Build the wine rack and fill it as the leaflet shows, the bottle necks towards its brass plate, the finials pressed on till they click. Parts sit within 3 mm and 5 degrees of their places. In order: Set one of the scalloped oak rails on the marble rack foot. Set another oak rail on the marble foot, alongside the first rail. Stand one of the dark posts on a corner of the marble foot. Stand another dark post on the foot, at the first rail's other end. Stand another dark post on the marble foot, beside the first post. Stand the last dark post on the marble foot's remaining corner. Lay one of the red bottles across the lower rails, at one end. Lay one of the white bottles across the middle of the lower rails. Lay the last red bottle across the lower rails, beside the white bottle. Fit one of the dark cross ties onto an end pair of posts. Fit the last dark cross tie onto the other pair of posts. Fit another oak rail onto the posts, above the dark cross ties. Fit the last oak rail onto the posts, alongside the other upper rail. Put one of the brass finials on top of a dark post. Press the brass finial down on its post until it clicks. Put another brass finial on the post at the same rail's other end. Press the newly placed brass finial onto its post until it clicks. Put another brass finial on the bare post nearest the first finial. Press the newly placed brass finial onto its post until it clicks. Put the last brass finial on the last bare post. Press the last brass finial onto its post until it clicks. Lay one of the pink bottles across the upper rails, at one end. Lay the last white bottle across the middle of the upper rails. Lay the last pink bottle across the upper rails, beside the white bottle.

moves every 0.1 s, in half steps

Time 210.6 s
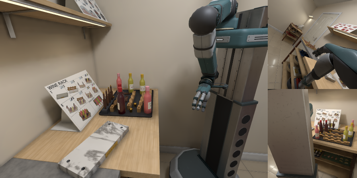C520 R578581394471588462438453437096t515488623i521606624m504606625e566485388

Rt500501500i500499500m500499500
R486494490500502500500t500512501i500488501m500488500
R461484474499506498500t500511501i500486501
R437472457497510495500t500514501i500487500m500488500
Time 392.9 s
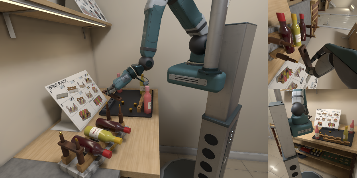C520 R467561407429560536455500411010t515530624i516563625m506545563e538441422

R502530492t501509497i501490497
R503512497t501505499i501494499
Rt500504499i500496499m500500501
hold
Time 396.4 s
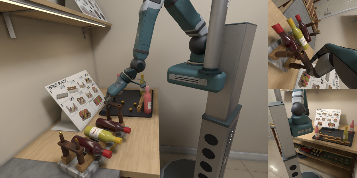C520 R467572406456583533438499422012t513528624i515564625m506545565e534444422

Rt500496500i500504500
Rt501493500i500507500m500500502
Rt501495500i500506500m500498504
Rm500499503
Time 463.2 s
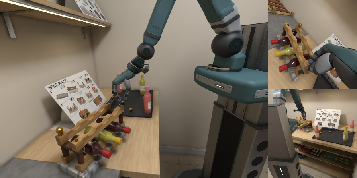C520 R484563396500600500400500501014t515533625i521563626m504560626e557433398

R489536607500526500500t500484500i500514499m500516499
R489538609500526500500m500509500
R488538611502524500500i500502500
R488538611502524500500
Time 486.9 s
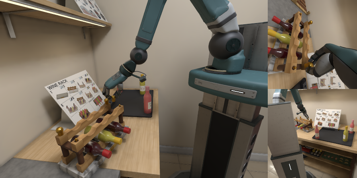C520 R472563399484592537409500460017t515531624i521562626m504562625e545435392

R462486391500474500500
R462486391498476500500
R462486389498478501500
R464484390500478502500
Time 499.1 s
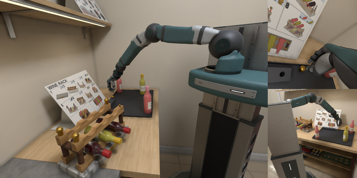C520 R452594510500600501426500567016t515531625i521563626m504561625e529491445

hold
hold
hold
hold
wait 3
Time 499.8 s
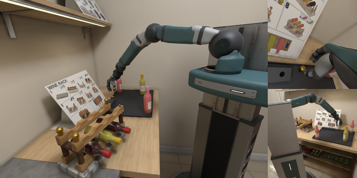C520 R452594510500600500426500567036t515521625i521573625m504573625e529491445

R500518502
R500538502498502500500
R500552502
R500552502
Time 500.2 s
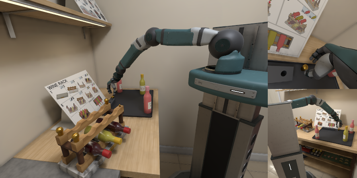C520 R451601510500600499426501567036t515521625i521573625m504573625e528497445

R500544500
R500532498
R500516498
hold
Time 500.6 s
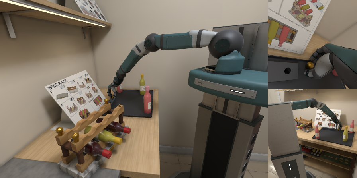C520 R451608510500600499426501567036t515521625i521573625m504573625e528503446

hold
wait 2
Rt500507500i500489500m500488500
hold
Rt500507500i500490500m500493500
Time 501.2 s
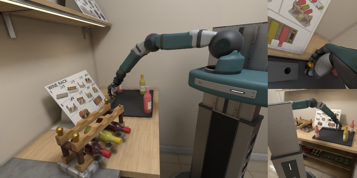C520 R451608510500600500426500567024t515526625i521565625m504564626e528503446

Rt500505500m500496500
Rt500501500i500499500m500499500
Rt501506498i500496499m500497499
Rt501513496i499492497m500496498
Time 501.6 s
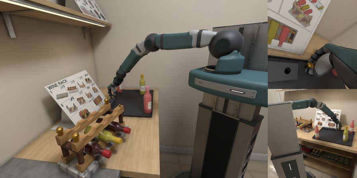C520 R451608510500600500426500567018t515529624i521562626m504562625e528503446

hold
Rt501513496i499491497m500495498
Rt501512497
hold
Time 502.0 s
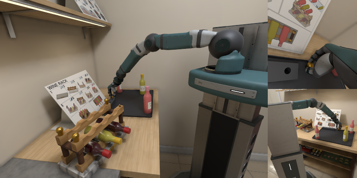C520 R451608510500600500426500567017t515530624i521561625m503561625e528503446

hold
R500468500
R501436494
R508420467502496500500t501514496
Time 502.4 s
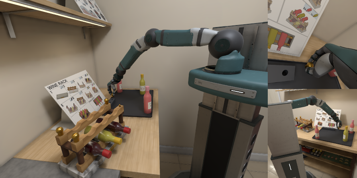C520 R452600509500600500426500567017t515529624i521561625m503561625e528497445

R516424436500494500500
R522440413500492500500t501515496i500490497m501494498
R526456399500490500500t501517495i500489496
R528466392499488498500t501518495i499488496
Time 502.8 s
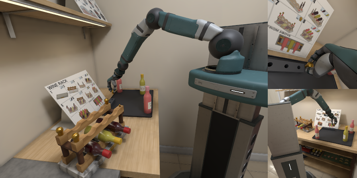C520 R456588491499600501422499562016t515530624i522561625m504561625e530475438

R528468390499488498500
R528468390499486498500m500493497
R527466389500486500500
R527466389498486500500
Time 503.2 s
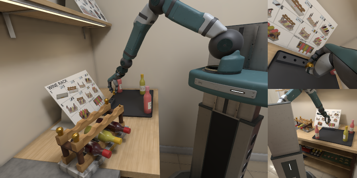C520 R462581468499600501416498554016t515530624i521561625m503561625e532459428

R527468389499486498500
R525468389499484498500t501516495i500489496m501494498
R525468389500482500500
R527466387500482500500
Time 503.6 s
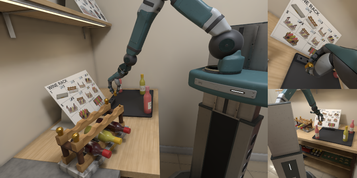C520 R468574446499600502410498544016t515530624i521561625m504561625e537448417

R527466387499480498500
R525466387499480498500
R525468387498480500500
R525468387500478500500
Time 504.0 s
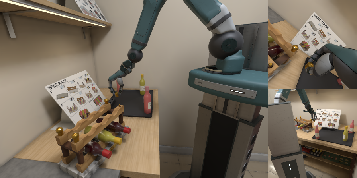C520 R474567423499600501405499530016t515530624i522561625m504561626e543439405

R527468387500476500500
R527468387498476500500
R523476394498478500500
R515504427499484498500
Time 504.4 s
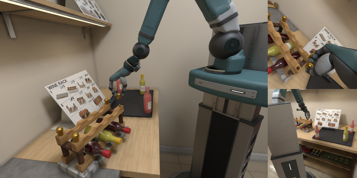C520 R479561402498600501401498515016t515530624i522561625m504561626e551432395

R506530462499492498500
R500530484t501513496i499491497
Rt501510497i499493498m500495498
Rt501511497
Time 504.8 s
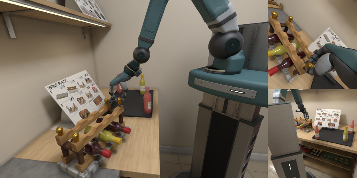C520 R480566400499600501401499513017t515529624i521561625m504561625e547434394

hold
R498500500t501513497i499492498
hold
R498500500m501495498
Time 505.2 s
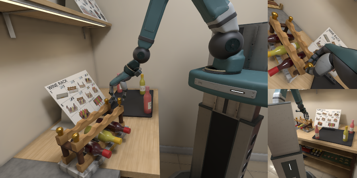C520 R480566399499600501401499513016t515529624i521561626m503561625e547434394

Rt501512497i500492497
Rt501511497i500493497m501496498
Rt501510497
Ri499494498
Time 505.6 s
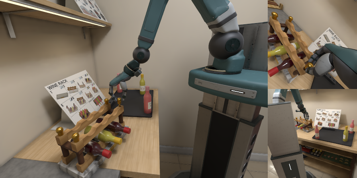C520 R479566399499600501401499513017t515529624i521561625m504561625e547434394

Rt501512497i499493498
R500504500501498502500t502513497i499492498
R502512500503498505500m500495498
R502516500503498505500
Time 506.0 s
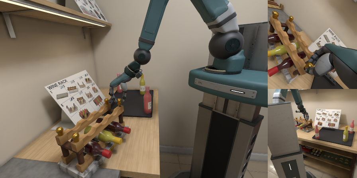C520 R480567400497600502401497512017t515529624i521561625m504561625e546435394

R500516500
R500514500
hold
Rt500511497m500496499
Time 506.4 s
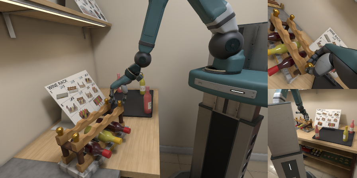C520 R479569400497600502401496511017t515529624i521561625m504561625e544436395

Ri500492498
hold
Ri500493497
Rt501510497m501496498
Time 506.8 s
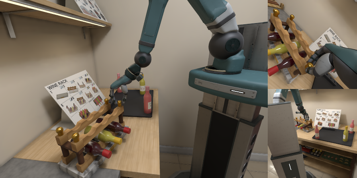C520 R479569400497600502401496511017t515529624i521561625m504561626e544436395

R502498500t501509498i499494498
hold
Rt501512497i499493498
Rt501513496i500492497m500495498
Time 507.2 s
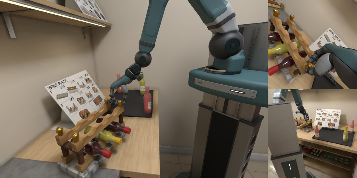C520 R480569400497600502401496511017t515529624i521561625m504561625e544436395

hold
R500500500t501509498i500494499m500497499
Rt500503500i499498500m500499500
Rt500499500i499501500m500501500
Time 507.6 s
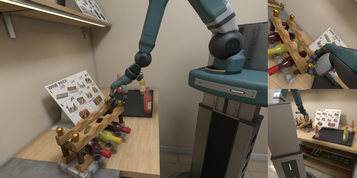C520 R480569400497600502401496511018t515528625i521561626m504561626e544436395

Rt500497500i499503500m500503500
Rt500495500i500505500m500505500
Rt500494500i500508500m501508500
Rt500498500i500505500m500506500
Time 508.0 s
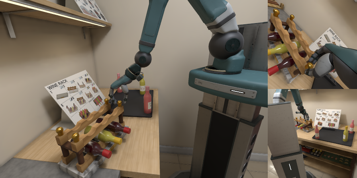C520 R480569400497600502401496511030t514523625i521568626m504568626e544436395

hold
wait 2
R500498500m500499500
R500488500
R500478500
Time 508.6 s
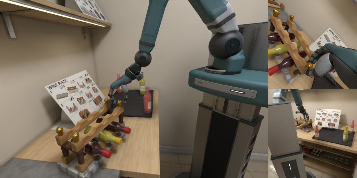C520 R480568400497600502401496511030t515524625i521569626m504569626e545436394

R500476500497502497500
R500484498496504493500
R500492500495504495500
R500498500499502498500
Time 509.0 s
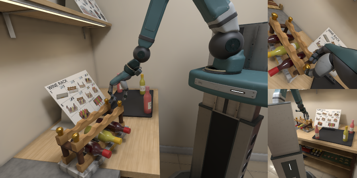C520 R480565399500600500401500513030t515524625i521569626m504569626e548433394

hold
hold
Rt501506500i500494500m500494500
hold
Rt500506500i500494500m500494500
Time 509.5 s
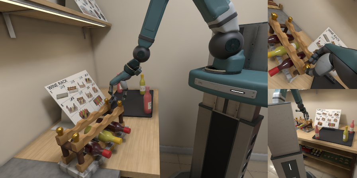C520 R480565399500600500401500513022t515528625i521565626m504565626e548433394

Rt500505500i500494500m500494500
Rt500504500i500494500m500494500
Rt500505500i500494500m500494500
Rt500505500i500493500m500494500
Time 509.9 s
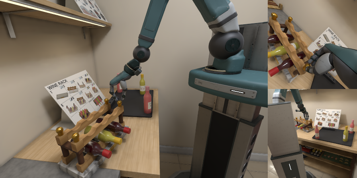C520 R480565399500600500401500513010t515533625i521558626m504558626e548433394

Rt500505500i500493500m500494500
Rt500505499i500494499m500494499
Rt500505500
Rt500505500
